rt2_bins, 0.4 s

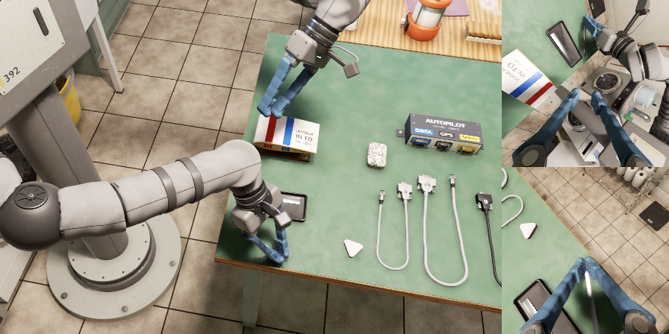R 697 -29 16, 47 -11 -88, -24 -97 0, 0. L 565 169 206, -25 -59 -77, -32 -70 64, 24. Camera 806 -391 882, -25 50 -83, 88 48 2

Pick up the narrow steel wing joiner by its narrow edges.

0 118 130 131 128 128 128 255 131 128 126 125 129 137 205
